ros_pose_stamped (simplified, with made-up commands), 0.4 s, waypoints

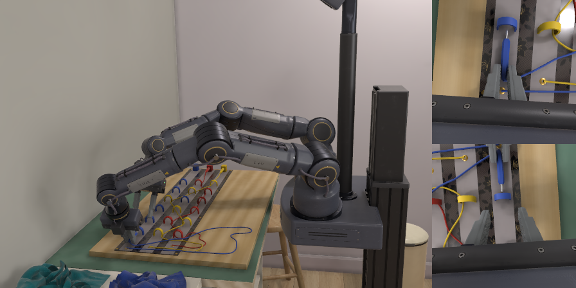R 611 202 878, 7 46 -88, 100 -2 7, 41. L 615 312 842, -1 -49 -87, -100 2 0, 10. Base. Camera 65 1595 1478, 20 -95 -25, -98 -20 -3
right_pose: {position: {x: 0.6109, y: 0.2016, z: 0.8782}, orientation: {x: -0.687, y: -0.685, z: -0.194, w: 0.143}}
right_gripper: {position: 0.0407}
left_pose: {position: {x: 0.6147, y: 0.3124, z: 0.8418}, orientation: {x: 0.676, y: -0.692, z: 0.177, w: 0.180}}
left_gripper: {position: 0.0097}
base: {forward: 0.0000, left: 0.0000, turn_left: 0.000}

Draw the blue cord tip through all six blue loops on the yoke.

right_pose: {position: {x: 0.6130, y: 0.2127, z: 0.8495}, orientation: {x: -0.688, y: -0.685, z: -0.195, w: 0.143}}
left_pose: {position: {x: 0.6145, y: 0.2703, z: 0.8412}, orientation: {x: 0.676, y: -0.692, z: 0.178, w: 0.179}}
left_gripper: {position: 0.0007}
